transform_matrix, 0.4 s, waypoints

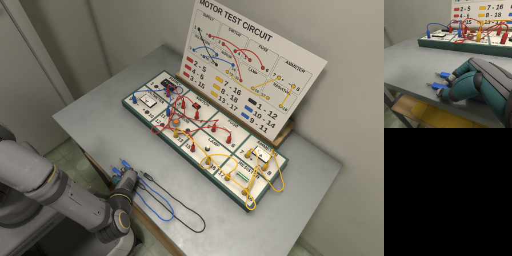R 309 -150 11, 0 73 -68, 100 0 1, 2, tips 14 28 105, 13 50 106, 5 36 63. Base. Camera 219 -493 744, 42 33 -84, 67 -74 4
matrix: -0.006 1.000 0.002 0.309 0.682 0.003 0.731 -0.150 0.731 0.006 -0.682 0.011; gripper: 0.002; thumb: 0.014 0.028 0.105; index: 0.013 0.050 0.106; middle: 0.005 0.036 0.063
base: 0.000 0.000 0.000

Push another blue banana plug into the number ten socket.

matrix: 0.000 1.000 0.006 0.314 0.682 -0.004 0.731 -0.145 0.731 0.004 -0.682 0.035; gripper: 0.001; thumb: 0.015 0.046 0.098; index: 0.017 0.032 0.099; middle: 0.005 0.036 0.060
base: 0.000 0.001 0.000
